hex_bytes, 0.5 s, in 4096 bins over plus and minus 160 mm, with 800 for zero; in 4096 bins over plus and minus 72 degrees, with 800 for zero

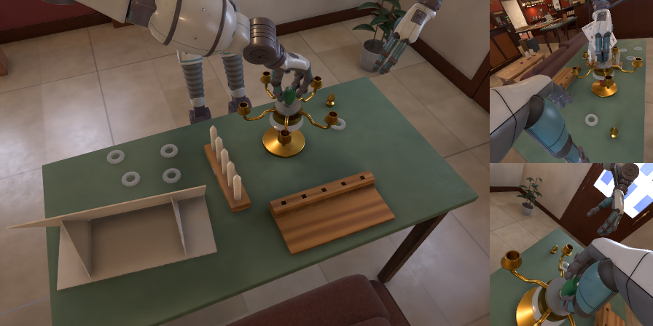R 130 724 831, 3 100 -2, 87 -1 49, 32, tips 22 30 153, 34 81 155, 9 84 155. L 443 703 984, -28 95 11, 40 1 92, 110, tips 22 7 154, 33 -123 155, 9 -124 155. Base. Camera 941, 0 79 62, 100 0 0

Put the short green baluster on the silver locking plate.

7FC8047068008008009D67FD7A58027F78828028018698049FC74DCFF7CB6F394266F7FD71B8067FE8D68097FF8E37FF800800800
